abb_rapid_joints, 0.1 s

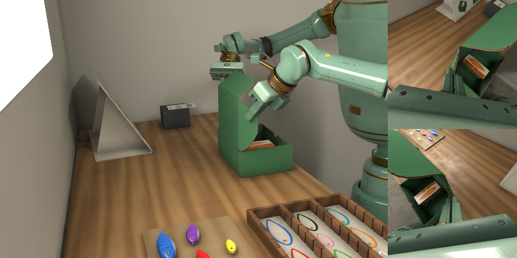R joints 62 51 -56 109 92 -69 12, 539 -155 182, 41 54 -73, 82 -57 4, 2. L joints 62 45 -54 103 97 -72 5, 554 133 184, 36 -58 -73, -87 -49 -4, 2. Torso joints 339. Base. Camera 938 1110 466, -22 -93 -28, -97 25 -7
T_ROB_R: MoveAbsJ [61.5,50.7,-56.4,109.1,92.0,-68.5,12.4], vmax, fine, tool0;
T_ROB_R: g_MoveTo 2.3;
T_ROB_L: MoveAbsJ [62.1,44.8,-54.4,102.7,96.6,-72.0,5.0], vmax, fine, tool0;
T_ROB_L: g_MoveTo 2.3;
Set_torso [339.5];
Set_base [0.0,0.0,0.0];

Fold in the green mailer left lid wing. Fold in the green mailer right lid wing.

T_ROB_R: MoveAbsJ [59.7,50.1,-56.8,116.4,77.6,-71.7,34.5], vmax, fine, tool0;
T_ROB_R: g_MoveTo 0.2;
T_ROB_L: MoveAbsJ [61.1,45.6,-56.2,110.0,83.6,-71.4,24.8], vmax, fine, tool0;
T_ROB_L: g_MoveTo 0.0;
Set_base [0.0,0.1,0.0];
